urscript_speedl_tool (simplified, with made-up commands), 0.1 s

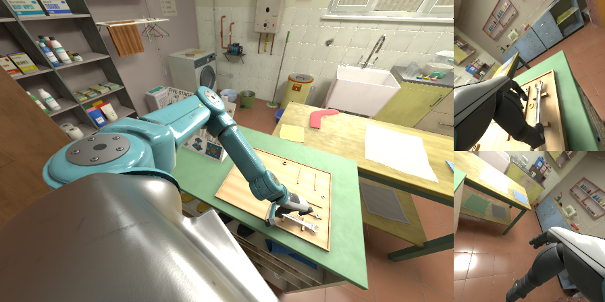R 536 316 -240, 0 100 0, 92 0 39, 96, tips 15 -12 123, 21 106 124, 4 106 125. L 233 549 225, 11 99 1, -99 11 -3, 35, tips 16 -10 117, 16 -77 109, 6 -43 74. Base. Head 53 45. Camera 1459, 0 70 71, 100 0 0

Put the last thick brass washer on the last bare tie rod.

right: speedl(in_tool([0.000, 0.000, 0.000, 0.00, 0.00, 0.00]), a=5)
right: rq_move(0)
right: set_thumb([0.000, 0.000, 0.000])
right: set_index([0.000, 0.000, 0.000])
right: set_middle([0.000, 0.000, 0.000])
left: speedl(in_tool([0.000, -0.029, 0.012, -0.04, 0.06, 0.66]), a=5)
left: rq_move(194)
left: set_thumb([0.007, -0.044, -0.002])
left: set_index([0.006, 0.025, 0.002])
left: set_middle([0.000, 0.000, 0.000])
set_base([0.000, 0.000, 0.00])
set_head([0.00, 0.00])
